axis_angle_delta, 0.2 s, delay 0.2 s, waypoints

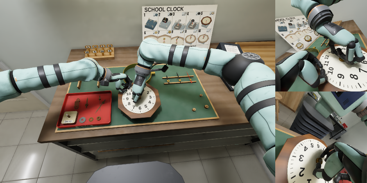R 437 -42 68, 0 1 -100, -85 53 1, 10, tips 15 24 90, 15 56 91, 6 36 61. L 484 5 65, -34 -36 -87, -71 70 -1, 0, tips 15 -31 91, 15 -48 92, 5 -37 62. Base. Head -5 46. Camera 148 -7 521, 58 -6 -81, -8 -100 1

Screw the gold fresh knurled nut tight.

right position: -0.1 0.1 0.1; rotation: -0.02 0.01 1.00 21.0; gripper: 0.8; thumb: 0.0 -0.1 0.0; index: 0.0 -0.4 0.0; middle: 0.0 0.0 -0.1
left position: 0.0 -0.1 -0.1; gripper: 0.1; thumb: 0.0 0.0 0.1; index: 0.0 0.0 0.0; middle: 0.0 0.0 0.1
base: 0.0 0.0 0.0
